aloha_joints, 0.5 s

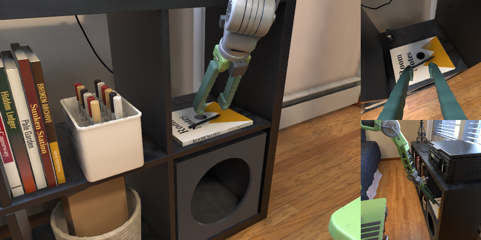R joints 74 97 69 48 -26 -23, 157 -703 517, -18 -57 -80, -97 23 6, 51. Torso joints 37. Camera 630 -81 825, -46 -78 -42, -86 52 -2
[1.299, 1.686, 1.213, 0.839, -0.460, -0.400, 0.36, 0.037]

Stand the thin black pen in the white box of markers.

[1.327, 1.914, 0.766, 1.217, -0.447, -0.670, 0.36, 0.037]
